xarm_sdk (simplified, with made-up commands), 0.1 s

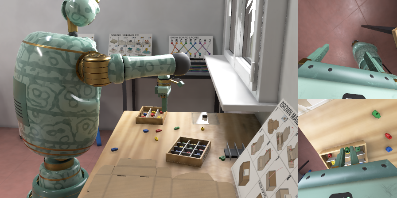R 523 -66 62, 0 -1 -100, -72 -69 0, 16. L 347 402 132, 0 0 -100, 0 -100 0, 110. Base. Camera -402 -1282 574, 54 79 -29, 82 -57 -1
right.set_servo_cartesian([523.2, -65.8, 62.4, 179.9, -0.4, -46.3])
right.set_gripper_position(126)
left.set_servo_cartesian([347.0, 402.1, 131.7, 180.0, 0.0, 0.0])
left.set_gripper_position(850)
base.move(0.0, 0.0, 0.0)

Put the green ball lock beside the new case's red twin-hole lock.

right.set_servo_cartesian([492.4, -31.7, 62.2, 179.9, -0.4, -44.0])
right.set_gripper_position(104)
left.set_servo_cartesian([347.2, 402.5, 131.5, 180.0, 0.0, 0.1])
